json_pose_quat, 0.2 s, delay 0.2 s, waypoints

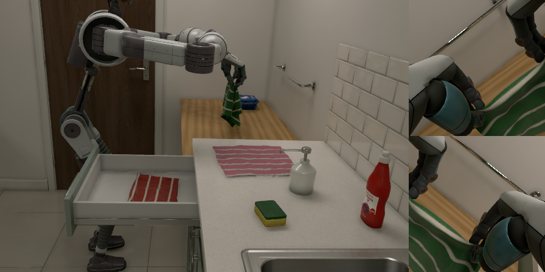R 709 -104 1095, 8 -1 -100, 100 -3 8, 0, tips 22 49 151, 30 69 153, 6 71 153. L 739 58 1094, 9 -3 -100, -94 33 -9, 1, tips 22 -49 152, 30 -69 154, 6 -72 154. Base. Camera 31 -2035 1503, 25 91 -33, 97 -25 5
{"right": {"position": [0.709, -0.104, 1.095], "rotation": [0.029, 0.717, 0.696, 0.026], "gripper": 0.000, "thumb": [0.022, 0.049, 0.151], "index": [0.030, 0.069, 0.153], "middle": [0.006, 0.071, 0.153]}, "left": {"position": [0.739, 0.058, 1.094], "rotation": [0.026, -0.575, 0.816, -0.039], "gripper": 0.001, "thumb": [0.022, -0.049, 0.152], "index": [0.030, -0.069, 0.154], "middle": [0.006, -0.072, 0.154]}, "base": [0.000, 0.000, 0.000]}

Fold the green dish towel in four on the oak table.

{"right": {"rotation": [0.028, 0.720, 0.693, 0.024], "thumb": [0.022, 0.054, 0.149], "index": [0.030, 0.066, 0.152], "middle": [0.006, 0.070, 0.152]}, "left": {"rotation": [0.024, -0.576, 0.816, -0.035], "gripper": 0.000, "thumb": [0.022, -0.055, 0.150], "index": [0.029, -0.065, 0.151], "middle": [0.006, -0.070, 0.153]}}
